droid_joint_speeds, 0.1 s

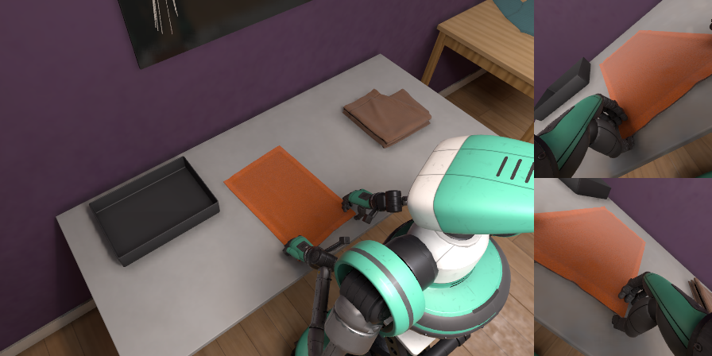R joints 1 47 -46 122 -2 -57 58, 355 -131 16, 7 5 -100, 99 13 7, 32, tips 15 23 124, 21 70 126, 4 71 125, -13 71 121, -27 73 109. L joints -14 35 -35 125 -15 -63 56, 328 124 17, 8 -4 -100, -100 -3 -8, 31, tips 15 -24 125, 21 -70 125, 4 -70 126, -13 -71 122, -28 -73 109. Torso joints 349. Base. Camera -111 567 1279, 49 -34 -80, -57 -82 0

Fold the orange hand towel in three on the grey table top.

[0.03, -0.02, 0.00, -0.03, 0.03, 0.00, -0.02, 0.77, -0.001, 0.025, -0.001, 0.000, -0.030, 0.000, 0.000, -0.025, -0.001, 0.000, -0.020, 0.000, 0.000, -0.021, 0.000, 0.05, -0.02, 0.01, -0.05, 0.04, 0.01, -0.03, 0.77, 0.000, -0.031, -0.002, 0.000, 0.020, 0.000, 0.000, 0.028, -0.005, 0.000, 0.030, 0.000, 0.000, 0.026, 0.000, 0.000, 0.000, 0.000, 0.00]
